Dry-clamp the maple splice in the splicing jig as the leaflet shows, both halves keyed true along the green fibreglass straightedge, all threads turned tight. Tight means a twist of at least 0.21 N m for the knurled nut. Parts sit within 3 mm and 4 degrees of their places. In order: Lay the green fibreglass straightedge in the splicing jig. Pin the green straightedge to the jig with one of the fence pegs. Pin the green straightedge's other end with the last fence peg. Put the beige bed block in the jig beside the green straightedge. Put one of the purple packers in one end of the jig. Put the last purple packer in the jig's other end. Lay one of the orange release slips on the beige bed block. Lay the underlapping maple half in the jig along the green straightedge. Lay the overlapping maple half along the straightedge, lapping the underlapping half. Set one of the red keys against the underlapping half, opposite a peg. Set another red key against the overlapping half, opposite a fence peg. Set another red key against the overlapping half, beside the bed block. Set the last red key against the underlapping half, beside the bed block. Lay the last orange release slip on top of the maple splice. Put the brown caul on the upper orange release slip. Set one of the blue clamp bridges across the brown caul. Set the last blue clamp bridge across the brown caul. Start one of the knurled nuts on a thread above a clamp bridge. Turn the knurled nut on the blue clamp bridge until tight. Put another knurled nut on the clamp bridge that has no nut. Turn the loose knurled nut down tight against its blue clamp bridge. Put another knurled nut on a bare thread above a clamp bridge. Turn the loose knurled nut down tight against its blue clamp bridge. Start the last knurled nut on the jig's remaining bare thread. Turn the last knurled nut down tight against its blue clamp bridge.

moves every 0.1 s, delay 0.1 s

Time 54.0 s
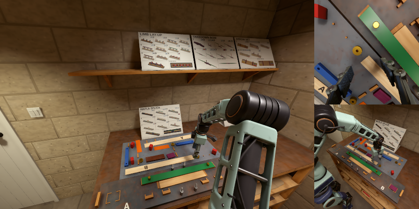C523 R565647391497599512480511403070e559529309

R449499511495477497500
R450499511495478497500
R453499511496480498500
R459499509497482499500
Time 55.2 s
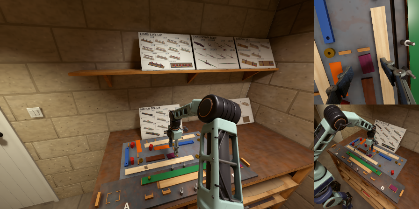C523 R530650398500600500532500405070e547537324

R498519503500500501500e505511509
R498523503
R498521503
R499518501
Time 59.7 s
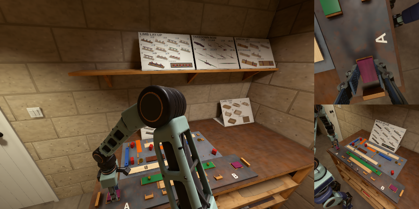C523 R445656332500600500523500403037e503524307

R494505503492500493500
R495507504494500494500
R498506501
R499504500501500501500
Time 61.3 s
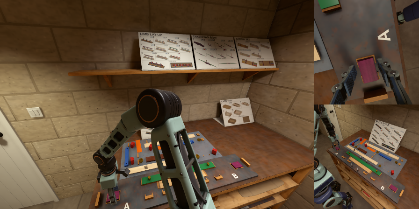C523 R443660333499600499523500403054e501527311

R501484504501502500500
R503479513501507500500
R506483527502514501500
R508489540504521502500
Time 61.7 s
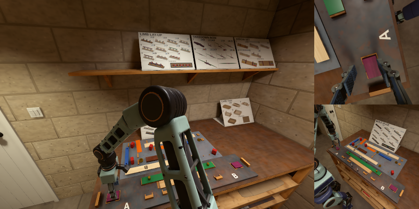C523 R444654337498600501515502401054e503525308

R510493549505525502500
R511495551505527503500
R511496551505527504500
R512495552506527505500
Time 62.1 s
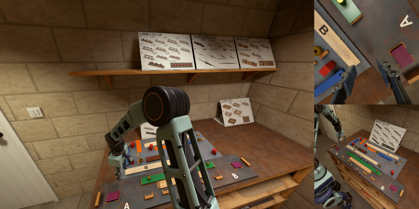C523 R449651358496600509476508403054e505525309

R511495552506526505500
R511496553505527505500
R511496553505527506500
R511495552505526507500
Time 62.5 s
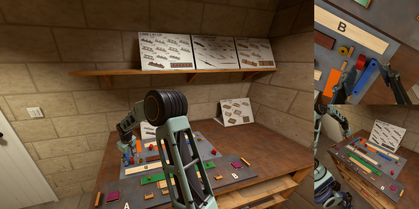C523 R454649381494598518439511422054e505528314

R512495552505526508500
R512495552505526508500
R510495550505525508500
R508496542504521507500
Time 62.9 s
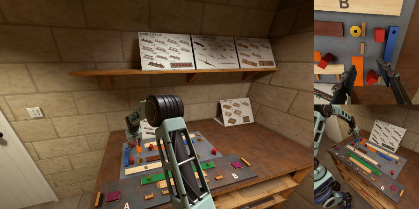C523 R459646404492596527412506452054e504533320

R507498531503516506500
R504498519502510504500
R502498509
hold
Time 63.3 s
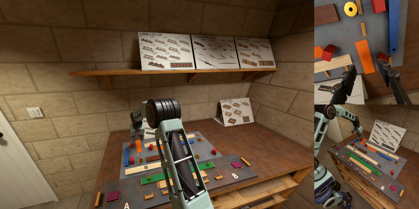C523 R462645416491594531404500472054e504538324

R499501499501500500500
hold
hold
R501511500
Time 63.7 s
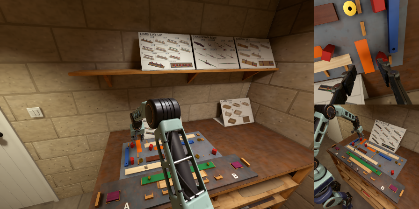C523 R462645416491594532404500472054e503538324

R502523500
R502531500500500501500
R501532500501500501500
R501527500
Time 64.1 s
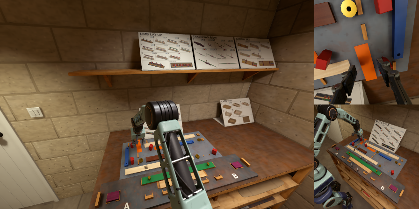C523 R463656416490594532404499472054e503541327

R500519500
R501509500
hold
R500500500
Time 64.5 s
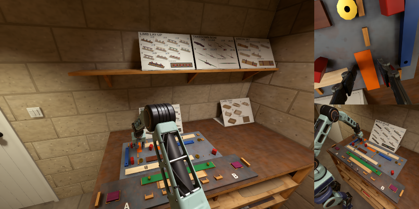C523 R463663416490594533404500472054e501544329

hold
R500501500500500500472
hold
hold
hold
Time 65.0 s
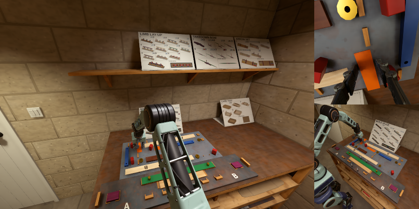C523 R463663416490594533404500472042e501545329

hold
hold
R500498500
R500488500
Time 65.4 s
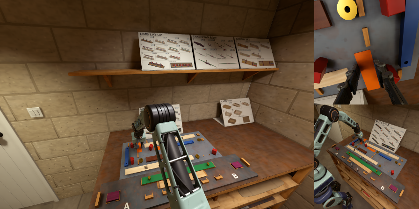C523 R463663416490594533404500472037e501545329

R500476499e508489494
R503463497499502500500
R507457494499505501500
R514466486498509501500
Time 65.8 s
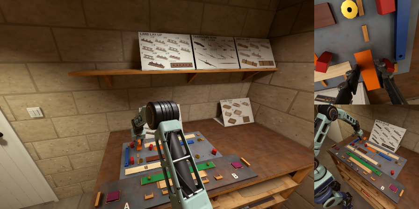C523 R463653415490594533404500473037e504540326

R523480480497514502500
R527491477497517502500
R527498476497518502500
R526500475498518502500
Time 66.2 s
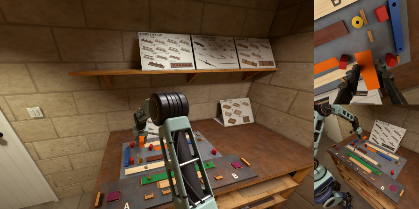C523 R472642407493595532400496492037e507530317

R526500476498518502500
R526500476498518502500
R527500476498518501500
R527500476498518501500
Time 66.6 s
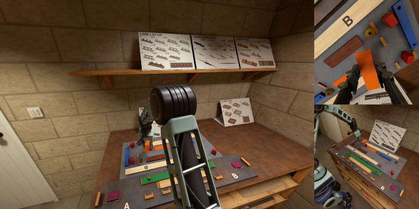C523 R483643396498595530402492519037e509524309

R526500476498517502500
R526500475498517502500
R527500475499518501500
R526500476499518501500
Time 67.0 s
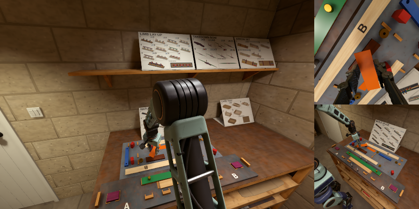C523 R495643385503596528411490545037e510519301

R526500476499518501500
R527500476500518501500
R527500476500518501500
R527500476500518501500
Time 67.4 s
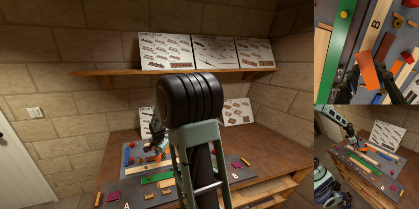C523 R506643375508596526427488567037e512515293

R526500476500517501500
R526500476500518500500
R526500475501518500500
R526500476501518500500
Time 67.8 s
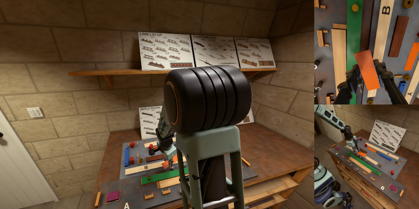C523 R518643364513596524448486584037e515512286

R526502476501517501500
R523512479501515501500
R520522482501513500500
R512525490501508499500
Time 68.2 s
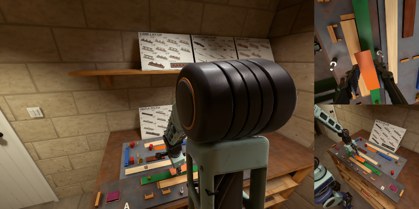C523 R529645354517596523471483594037e518511281

R504522496
R501513499500501500500
R500504500
hold
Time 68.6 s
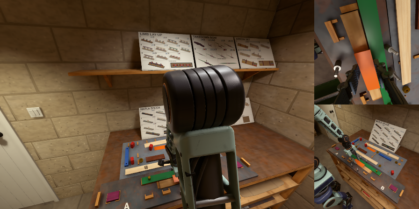C523 R533654351520596522478482596037e514513288

hold
R499505501501499500500
R499510501
R499510500
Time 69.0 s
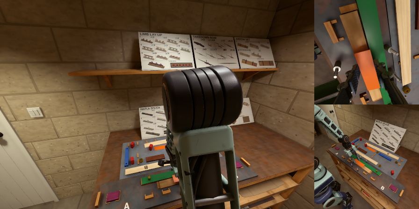C523 R532655351519596523478482596037e513514289

R500507499501500500500
R500504499
hold
hold
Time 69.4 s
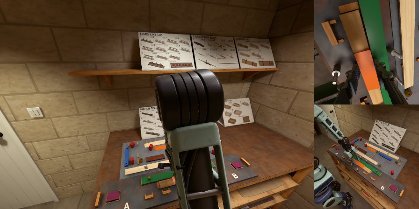C523 R532658351519595524478481595037e511515292

hold
R500500500500500500511
hold
hold
hold
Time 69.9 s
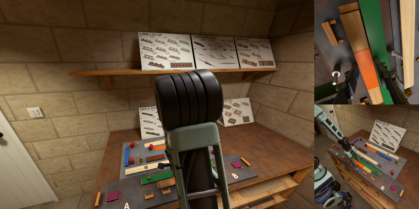C523 R532658351519595524478481596047e511515292

R500500502
R499500504
R499500505
hold
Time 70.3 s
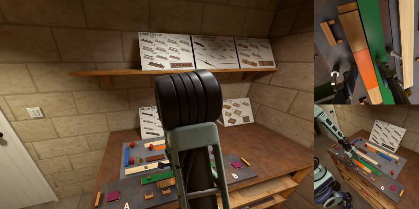C523 R532658352519595524478481596048e510515292

R500499500
R500496499
R501490499
R501482501
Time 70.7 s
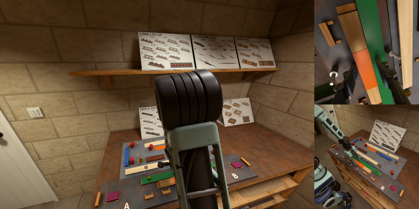C523 R532657352519595524478481596048e511515292

R501475510
R502473523
R504478536
R506488545500499501500
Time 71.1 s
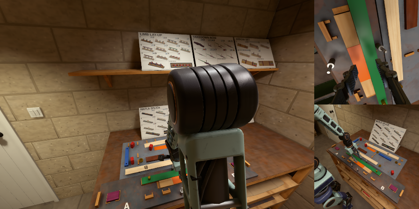C523 R533647357519595524477480595048e516512286

R506494551
R506496551500499501500
R506496551501499501500
R506496551
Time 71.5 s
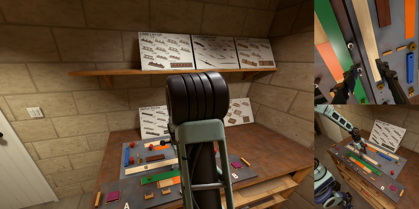C523 R535643378518596523477481595048e515517298

R506495551501499501500e506516531
R506495552e508518531
R507496551502499501500
R506496551
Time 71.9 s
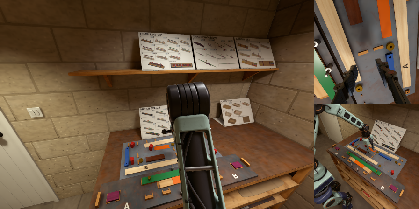C523 R538641400516596523476481595048e517524312

R506495551502499500500
R506496552501498500500
R506496551501499501500
R506496549502499501500
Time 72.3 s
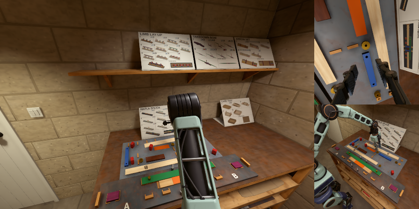C523 R541639423515596524474480595048e520536326

R505496542
R503497531
R502498520
hold
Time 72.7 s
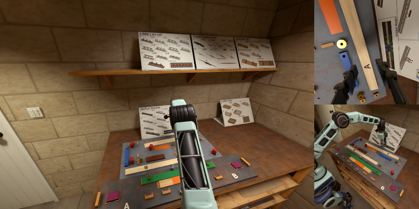C523 R543638440514596525474479594048e523550338

hold
R500499500
hold
R500505500500500501506
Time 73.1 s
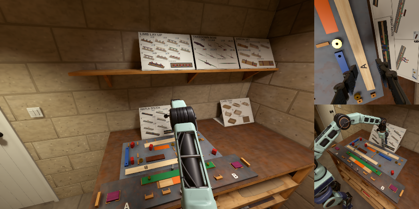C523 R543638443514596526474478594048e524552339

R501515500501500501500
R501527500
R501536499501499500500
R501539499
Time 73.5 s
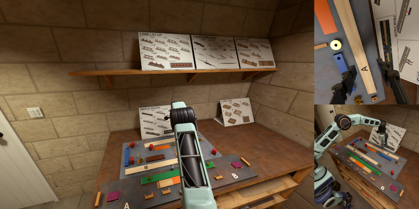C523 R544644443513595527474477594054e524553340

R502536499501500500500
R501528499
R500520499
R499511500
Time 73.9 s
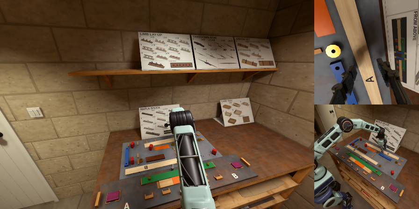C523 R544659442513595528473476593054e524558342

R499505500
hold
hold
R500503500500500500472
hold
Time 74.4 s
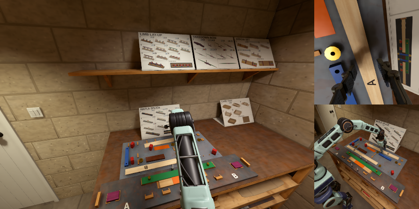C523 R544662442513595528473476593054e524560343

hold
hold
hold
hold
